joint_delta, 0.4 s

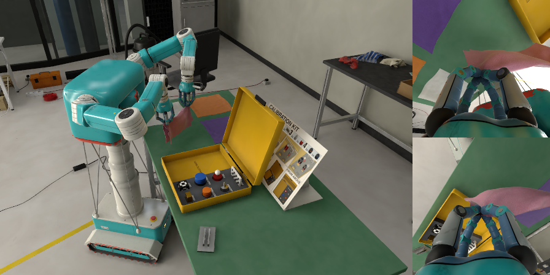R joints 92 49 -62 124 102 -88 65, 340 -90 199, 4 14 -99, 87 49 10, 6, tips 0 -9 123, 8 0 121, 0 10 123, -9 0 122. L joints 109 52 -85 111 -65 74 18, 387 89 201, -4 -14 -99, 51 -86 10, 0, tips 0 6 120, 9 0 121, 0 -7 120, -4 0 119. Torso joints 385. Base. Camera 807 -1273 952, -19 81 -56, 98 22 -1

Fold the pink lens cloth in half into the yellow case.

R500500500500500500501494t500516490i480500486m500476483r522500484 L500500500501500500500499t500490493i481500487m500517489r514500490 B501511360
